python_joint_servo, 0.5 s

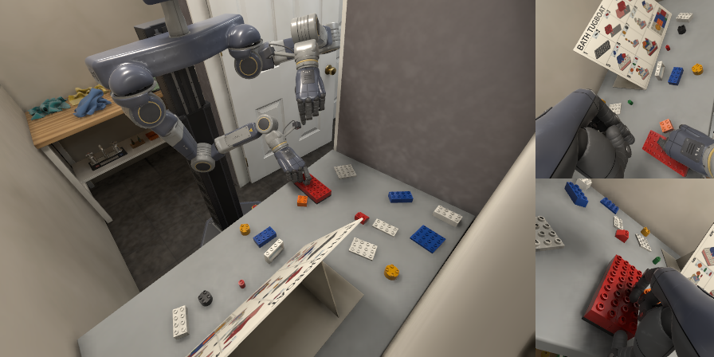R joints -87 27 40 91 -57 -80 52, 429 83 13, 21 -3 -98, 96 -20 22, 24, tips 17 20 106, 17 75 104, 6 45 62, -10 43 56, -22 41 51. L joints 50 97 -65 107 96 -75 15, 441 101 261, -1 0 -100, -69 72 1, 0, tips 21 -44 80, 17 -48 125, 6 -43 75, -10 -41 66, -23 -38 59. Torso joints 567. Base. Camera 877 -396 651, -59 44 -67, 69 72 -13
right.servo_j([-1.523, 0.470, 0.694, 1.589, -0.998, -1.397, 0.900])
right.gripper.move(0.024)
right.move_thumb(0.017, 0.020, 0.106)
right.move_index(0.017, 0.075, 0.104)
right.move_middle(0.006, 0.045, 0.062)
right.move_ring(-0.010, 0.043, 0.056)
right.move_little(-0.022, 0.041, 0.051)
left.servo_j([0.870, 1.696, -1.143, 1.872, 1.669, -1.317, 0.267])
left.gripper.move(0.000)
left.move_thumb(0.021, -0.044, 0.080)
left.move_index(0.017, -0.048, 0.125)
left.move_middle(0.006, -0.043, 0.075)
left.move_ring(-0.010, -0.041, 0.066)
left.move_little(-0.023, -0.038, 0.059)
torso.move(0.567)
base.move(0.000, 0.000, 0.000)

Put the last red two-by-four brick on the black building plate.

right.servo_j([-1.512, 0.483, 0.690, 1.587, -0.988, -1.417, 0.871])
right.gripper.move(0.009)
right.move_thumb(0.017, 0.035, 0.102)
right.move_index(0.019, 0.060, 0.101)
right.move_middle(0.006, 0.045, 0.063)
right.move_little(-0.021, 0.041, 0.052)
left.servo_j([0.870, 1.699, -1.139, 1.869, 1.672, -1.320, 0.266])
left.move_thumb(0.022, -0.045, 0.081)
left.move_ring(-0.010, -0.040, 0.066)
torso.move(0.566)
